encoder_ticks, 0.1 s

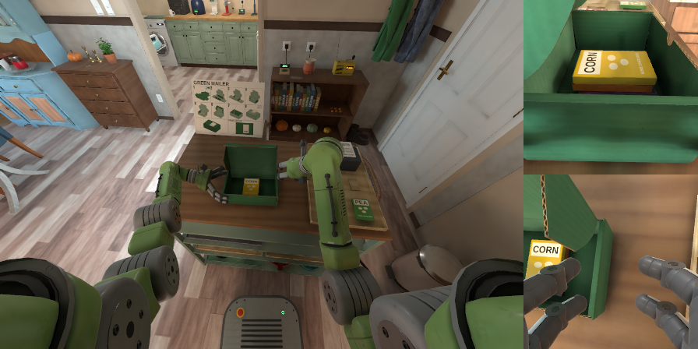R joints -7 -33 94 65 47 -116 137, 543 -106 1064, 48 20 -85, 8 -98 -18, 47, tips 18 -32 147, 18 31 147, -18 30 147, -18 -30 147. L joints 20 34 24 18 118 -136 30, 580 144 942, -5 -95 -30, -100 5 0, 126, tips 19 81 138, 18 -86 137, -18 -81 140, -18 79 141. Torso joints 738. Base. Head 0 50. Camera 109 1 1580, 64 0 -77, 0 -100 0
1969,1671,3114,2785,2579,729,3602,47,18,-32,147,18,31,147,-18,30,147,-18,-30,147,2274,2440,2318,2252,3387,500,2389,126,19,81,138,18,-86,137,-18,-81,140,-18,79,141,738,0,0,2048,2049,2618

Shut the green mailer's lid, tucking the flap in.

2048,1704,3099,2761,2706,767,3511,30,18,-27,146,18,22,145,-18,21,145,-18,-22,145,2273,2435,2321,2258,3376,505,2389,126,19,62,145,17,-60,148,-18,-8,144,-19,7,144,738,0,0,2048,2050,2618
